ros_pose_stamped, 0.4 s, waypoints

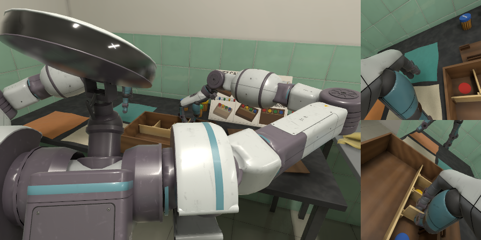R 704 -251 866, 3 3 -100, 40 92 4, 0, tips 22 47 153, 31 66 154, 7 67 154. L 758 39 947, 0 0 -100, -100 0 0, 119, tips 22 14 152, 30 -130 154, 6 -130 154. Base. Camera -237 -115 1334, 90 -9 -43, -9 -100 3
right_pose: {position: {x: 0.7039, y: -0.2507, z: 0.8661}, orientation: {x: 0.205, y: 0.978, z: 0.018, w: 0.011}}
right_gripper: {position: 0.0000}
right_thumb: {thumb_x: 0.0221, thumb_y: 0.0474, thumb_z: 0.1526}
right_index: {index_x: 0.0314, index_y: 0.0659, index_z: 0.1543}
right_middle: {middle_x: 0.0068, middle_y: 0.0668, middle_z: 0.1544}
left_pose: {position: {x: 0.7582, y: 0.0390, z: 0.9469}, orientation: {x: -0.707, y: 0.707, z: 0.000, w: 0.000}}
left_gripper: {position: 0.1190}
left_thumb: {thumb_x: 0.0215, thumb_y: 0.0136, thumb_z: 0.1519}
left_index: {index_x: 0.0299, index_y: -0.1297, index_z: 0.1536}
left_middle: {middle_x: 0.0058, middle_y: -0.1302, middle_z: 0.1545}
base: {forward: 0.0000, left: 0.0000, turn_left: 0.000}

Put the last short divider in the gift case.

right_pose: {position: {x: 0.7041, y: -0.2499, z: 0.8607}, orientation: {x: 0.205, y: 0.979, z: 0.018, w: 0.010}}
right_thumb: {thumb_x: 0.0264, thumb_y: 0.0812, thumb_z: 0.1371}
right_index: {index_x: 0.0285, index_y: 0.0437, index_z: 0.1441}
right_middle: {middle_x: 0.0064, middle_y: 0.0543, middle_z: 0.1483}
left_pose: {position: {x: 0.7582, y: 0.0391, z: 0.9469}, orientation: {x: -0.707, y: 0.707, z: 0.000, w: 0.000}}
